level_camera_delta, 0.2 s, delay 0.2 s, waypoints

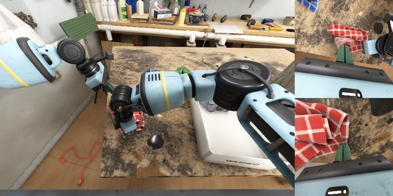R -95 468 228, -8 100 -5, 52 0 -85, 2. L -148 339 354, 42 91 7, 18 -1 -98, 2. Base. Head 0 47. Camera 482, 0 73 68, 100 0 0

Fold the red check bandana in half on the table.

R500498500500500501498 L500494500500503502499 B499500500 E500501
